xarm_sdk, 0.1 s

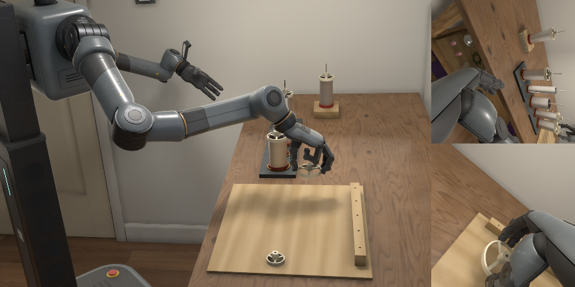R 462 -631 107, 0 0 -100, 69 -73 0, 58, tips 17 8 124, 27 81 125, 6 83 125, -13 42 57. L 632 95 137, -33 -94 3, -68 26 68, 96, tips 17 13 122, 29 -106 123, 6 -107 125, -18 -107 121. Base. Camera -513 -1656 821, 50 76 -41, 81 -58 -8
right.set_servo_cartesian([462.0, -630.9, 106.8, -180.0, 0.1, 43.4])
right.set_gripper_position(511)
right.move_thumb(17.0, 7.8, 123.9)
right.move_index(26.7, 81.5, 125.0)
right.move_middle(5.6, 82.5, 124.6)
right.move_ring(-13.5, 42.0, 57.1)
left.set_servo_cartesian([632.3, 95.0, 136.8, 87.6, -46.7, -17.8])
left.set_gripper_position(850)
left.move_thumb(16.9, 12.6, 122.0)
left.move_index(29.1, -106.0, 123.5)
left.move_middle(5.6, -106.9, 124.6)
left.move_ring(-18.0, -107.0, 121.0)
base.move(0.0, 0.0, 0.0)

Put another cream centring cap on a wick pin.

right.set_servo_cartesian([496.2, -593.0, 123.5, -179.9, 0.0, 43.5])
right.set_gripper_position(381)
right.move_thumb(17.9, 18.2, 123.8)
right.move_index(26.8, 76.6, 124.8)
right.move_middle(5.6, 76.9, 123.8)
right.move_ring(-13.3, 41.6, 57.3)
left.set_servo_cartesian([632.1, 95.3, 136.8, 87.6, -46.7, -17.8])
base.move(0.0, -0.1, 0.0)
